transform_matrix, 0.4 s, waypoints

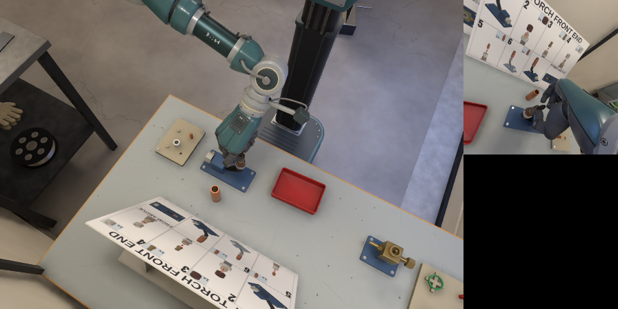R 513 30 154, 0 2 -100, 98 -22 0, 8, tips 18 31 106, 18 64 108, 6 44 74, -10 40 66, -22 40 60. Camera 801 180 863, -36 -21 -91, -50 86 -1
matrix: 0.216 0.976 0.001 0.513 0.976 -0.216 0.016 0.030 0.016 -0.002 -1.000 0.154; gripper: 0.008; thumb: 0.018 0.031 0.106; index: 0.018 0.064 0.108; middle: 0.006 0.044 0.074; ring: -0.010 0.040 0.066; little: -0.022 0.040 0.060

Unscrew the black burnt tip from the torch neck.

matrix: 0.828 0.560 -0.003 0.510 0.560 -0.828 0.001 0.030 -0.002 -0.003 -1.000 0.154; index: 0.017 0.064 0.108; ring: -0.010 0.041 0.066; little: -0.022 0.040 0.059
